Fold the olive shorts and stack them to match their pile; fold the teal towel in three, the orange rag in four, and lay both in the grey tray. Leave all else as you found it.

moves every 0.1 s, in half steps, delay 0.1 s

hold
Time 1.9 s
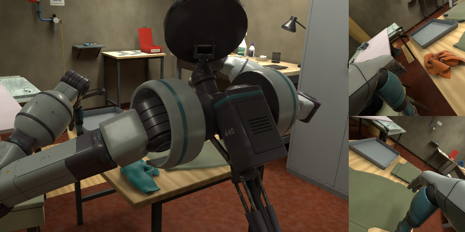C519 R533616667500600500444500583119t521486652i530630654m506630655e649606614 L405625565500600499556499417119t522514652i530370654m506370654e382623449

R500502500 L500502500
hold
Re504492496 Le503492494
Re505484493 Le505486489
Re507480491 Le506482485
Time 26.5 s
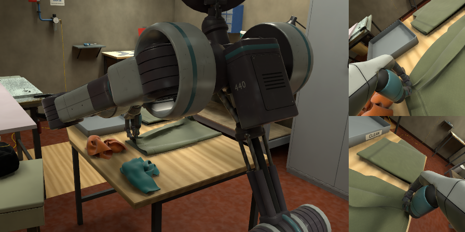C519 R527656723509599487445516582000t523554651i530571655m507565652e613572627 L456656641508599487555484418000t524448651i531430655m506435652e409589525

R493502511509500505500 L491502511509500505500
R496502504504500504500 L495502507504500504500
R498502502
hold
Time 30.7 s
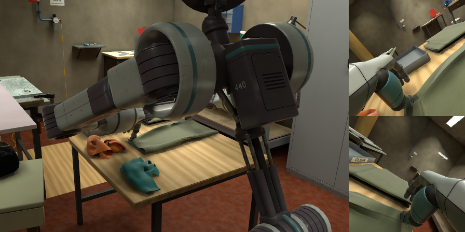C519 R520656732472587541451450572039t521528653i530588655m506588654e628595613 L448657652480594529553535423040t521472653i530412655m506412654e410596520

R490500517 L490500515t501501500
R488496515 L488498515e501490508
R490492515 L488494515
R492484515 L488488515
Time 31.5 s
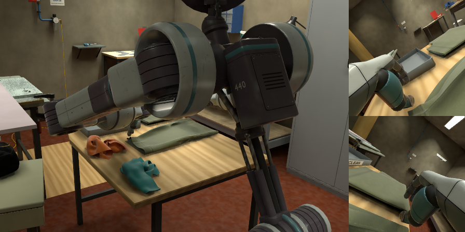C519 R517651738471586542452449571039t521528653i530588655m506588654e623592617 L444652658479593531552537423040t522472653i530412655m506412654e410593522

R506420495480500486500e513410531 L500420500489500493500e481452512
R507420487478500486500e513412527 L502420496487500491500e483452512
R507446489485500490500 L502446498491500493500
L500478500496500496500
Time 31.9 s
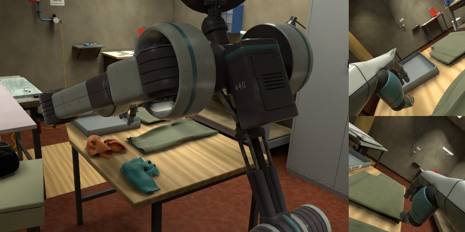C519 R517637737479593531448463577040t521528653i530588655m506588654e625575623 L444637658483595525554530421040t522472653i530412655m506412654e406584525

R500504500
hold
hold
hold
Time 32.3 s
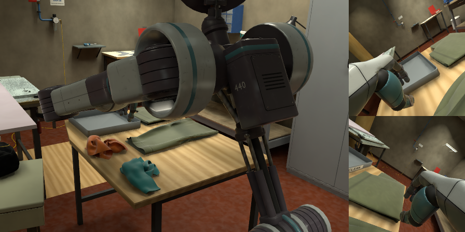C519 R518635736481594528447466578040t521528653i530588655m506588654e625572624 L445635658485596523554527420040t522472653i530412655m506412654e406583525

R500496500
L500500498
hold
L500500500
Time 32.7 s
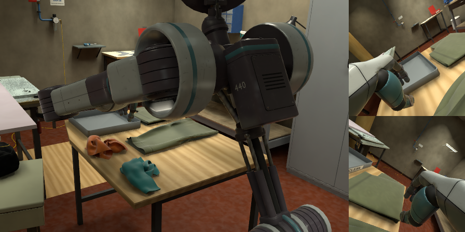C519 R518634736481594528447466578040t521528653i530588655m506588654e625572624 L445635658485596523554528420040t522472653i530412655m506412654e406583525

hold
hold
R508496495 L513500507
R515494490498500498500 L526500513498500500500
R521492490496500496500 L536502518
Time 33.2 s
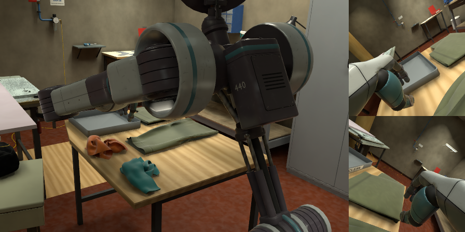C519 R518634736481594528447466578040t521528653i530588655m506588654e626572624 L445635658485596523554528420040t522472653i530412655m506412654e407583525

R523492487 L539502522498500498500
R525490485496500496500 L541504524498500498500e528498533
R524490483494500497500 L543504526498500498500e530496535
R527486485494500497500 L545506525498500498500e534500537
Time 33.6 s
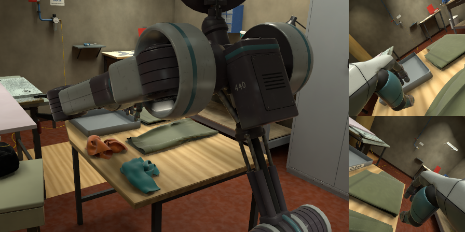C519 R523632733483595526447469579040t521528653i530588655m506588654e630569622 L453635662486597521554525420040t522472653i530412655m506412654e412584532

R530488483494500497500 L547510527496500498500e538504536
R530488481494500497500 L547510529496500498500e542504536
R534486480494500497500 L548510531498500498500e544504535
R532484480494500497500 L548514531498500496500e544506535
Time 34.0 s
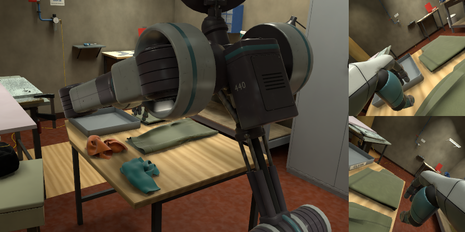C519 R529630729485597522446474580040t521528653i530588655m506588654e636566620 L463637668487597518555523419040t522472653i530412655m506412654e420584539

R534486480493500495500 L550516531496500496500e546506535
R532486480493498495500 L548516531e548504535
R534486482493498495500 L546514531498500498500
R534488480492500497500 L546518531498500498500
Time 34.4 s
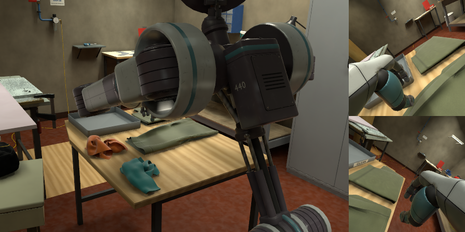C519 R536626725488598518445479581040t521528653i530588655m506588654e642562618 L474640675489598516555519419040t522472653i530412655m506412654e430585547

R534488480494500497500 L546520531
R532486480494500497500 L546524533500500500500
R530486483494500497500 L544526533e553504528
R526488483494500497500 L537530528e549504523
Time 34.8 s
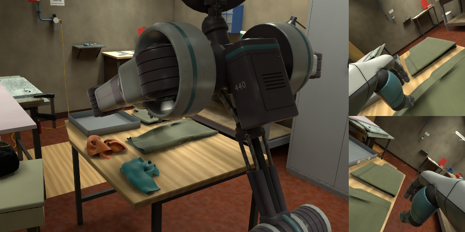C519 R543624720491599513444484582040t521528653i530588655m506588654e647559615 L483645681490599514555517418040t522472653i530412655m506412654e442587553

R524490483494500497500 L529532523e542508516
R525488485496500496500 L518532514e529512509
R523490485496500496500 L509532505e516514502
R519490488496500496500 L502532502e510514497
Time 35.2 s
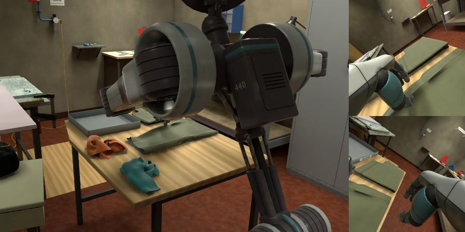C519 R549621716493599510444488582040t521528653i530588655m506588654e652556613 L490651686490599514555517418040t522472653i530412655m506412654e451588557

R517492492496500496500 L500530500t499499500i500502500m500501500
R510498495 L498522500t500498500
R504500498 L496510504t500491499i500506499m500503500
L495500507t500498500i500503500
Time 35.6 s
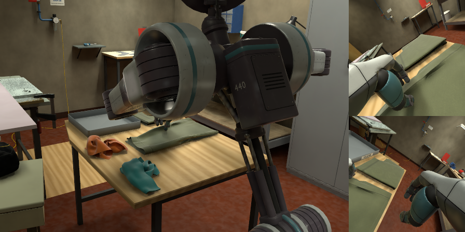C519 R553620714495600507444491582040t521528653i530588655m506588654e654555611 L490657686490598514555517419038t522471653i530413655m506412654e453591557

L496498504t500497500i500504500m500505500
L498498504t500498500i500503500m500505500
L496500504t500496499m500501499
L496500504t501484496i500510497m500504498
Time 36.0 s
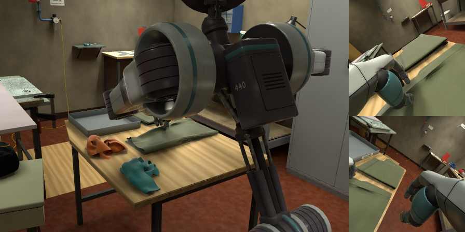C519 R553620714495600507444491582040t521528653i530588655m506588654e654555611 L489657688490598514555517419028t522466653i530418654m506417654e453590557

L496500504t502474492i500517495m500508497
L496500504t503475491i500517494m500509497
L496500504t502483494i499511497m500507499
L496500504i499509497m500505499
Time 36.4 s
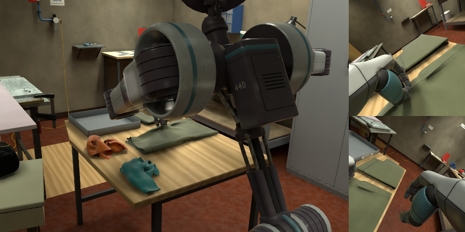C519 R553620714495600507444491582040t521528653i530588655m506588654e654555611 L488657689490598514555517419000t523445647i530432651m506425651e454590558

L497500506t501489496i499510497m500504500
Lt502487495i500512496m500504499
L498500504i500513496m500504500
L496500504t503486495i500514495
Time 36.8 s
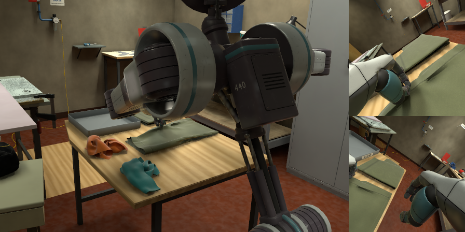C519 R553620714495600507444491582040t521528653i530588655m506588654e654555611 L488657690490598514555517419000t522444647i529431652m506431651e455590558

L497500506t503485495i500515495m500503500
Lt503484494i500516494m500503499
Lt503484493m500504499
Lt503483492i498517493
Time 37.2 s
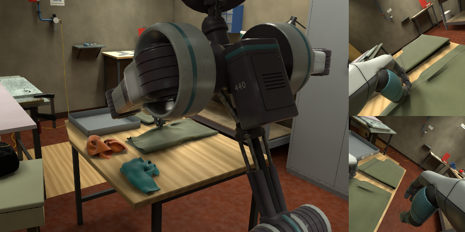C519 R553620714495600507444491582040t521528653i530588655m506588654e654555611 L487657691490598514555517419000t522443649i531432653m506434651e455590558

Li498517493
Lt503482492i499518493m501503499
hold
hold
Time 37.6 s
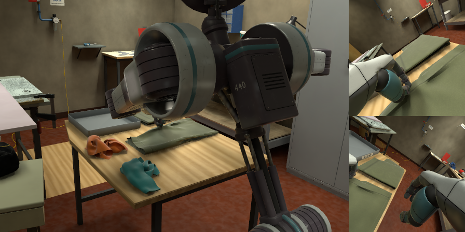C519 R553620714495600507444491582040t521528653i530588655m506588654e654555611 L487657691490598514555518419000t522443649i530432653m506436650e455590558

Lt503481492
hold
Li498518492m500503499
Li498519492
Lt503481491
R500502500
Lm500503499
hold
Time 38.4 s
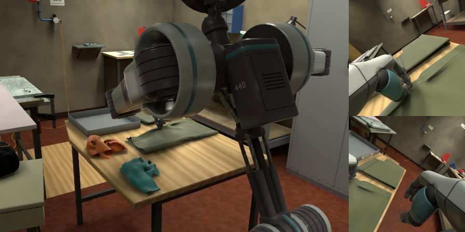C519 R553620714495600507444491582040t521528653i530588655m506588654e654555611 L487657691490598514555518419000t523443650i533433654m506437651e455590558

hold
L496498504t502480491
L493496509
L491494513i496519492
L490496515m500503499
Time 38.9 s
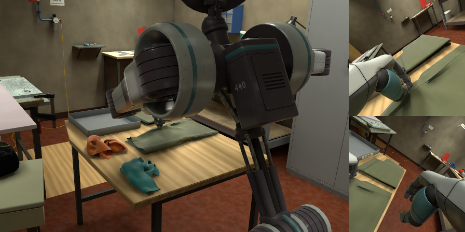C519 R553620714495600507444491582040t521528653i530588655m506588654e654555611 L486657692490598514555518419000t523442650i533433654m506438651e456589559

L490496517
L490498517t503479490i496520491
L490500515
L490504515t503479490
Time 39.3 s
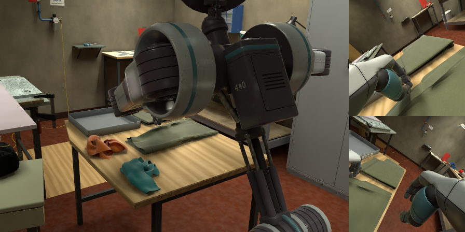C519 R553620714495600507444491582040t521528653i530588655m506588654e654555611 L484656695490598514555517418000t522443650i532433654m506438651e458588560

L491504513
L491504511t503482491i498518492m500502499
Lt502489495i499513495m500500501
Lt501496498i499509497m500497502
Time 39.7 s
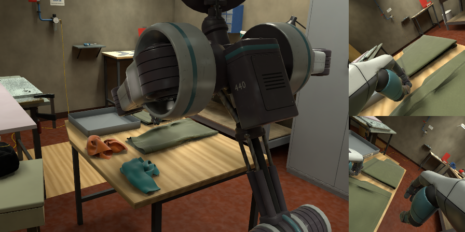C519 R553620714495600507444491582040t521528653i530588655m506588654e654555611 L482657698490599514555517419000t522443650i531433654m506438651e461587561

Lt500503500i500503499m500495502
Lt499507501i500501500m499494502
R498502500 Lt499506501i500500501e496492502
R488506501 L497494494t499509501i500495501m500494501
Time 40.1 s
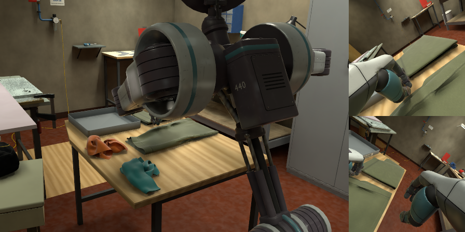C519 R553620714495600507444491582040t521528653i530588655m506588654e654555611 L482657698490598514555517419000t521448651i531433655m506434653e461587561

R476510503 L493484489498500498500t500516502i500486501m500487501
R468512503498500498500 L490482483496500496500t500519501i500478501m500485500
R466514502 L490480481t501515501i499485499m500487500
R462516502 L490480479496500498500
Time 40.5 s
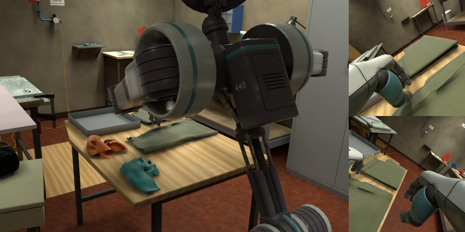C519 R549622715496600506444492582040t521528653i530588655m506588654e651557613 L481654696491599513555516418023t520464653i531419656m505421654e457586561

R460518500498500498500 L489480477496500496500t500502500i500500499
R458520501 L489482473496500496500
R456522501498500498500 L487486471494500497500i500501500
R456526499 L485490469494500497500t501499501
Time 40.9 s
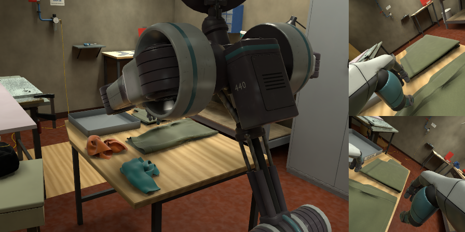C519 R540626715497600505444494582040t521528653i530588655m506588654e644560617 L479650691493599511556513418037t521471653i530413655m505414654e449586558

R454526499498500498500 L482496466496500496500
R453528497498500498500 L482500460496500496500e457502476
R453528495498500498500 L479500456494500497500e455500475
R453530493498500498500e464510516 L477498452494500497500e455502471
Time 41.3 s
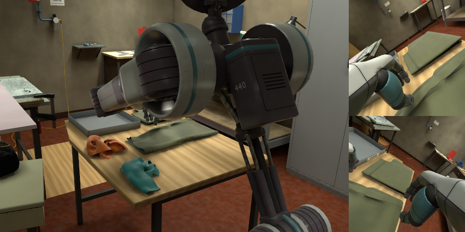C519 R531631715498600503444496583040t521528653i530588655m506588654e636563621 L476649683495600508556509418036t521470654i530413655m505414654e441586553

R455532493498500498500 L477500450496500496500e454506467
R457530493 L477500452496500496500e456504467
R457536491498500498500 L479502454494500497500
R459534490 L482502460494500497500
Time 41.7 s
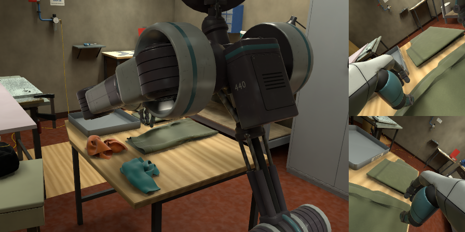C519 R521638713499600501444498583040t521528653i530588655m506588654e628566624 L471649673497600505556506417036t522470654i530414655m505414654e431587546

R459532488 L484500467494500497500
R460532486500500498500 L489500477496500496500
R460532484 L494500483496500496500
R466532488 L499506490
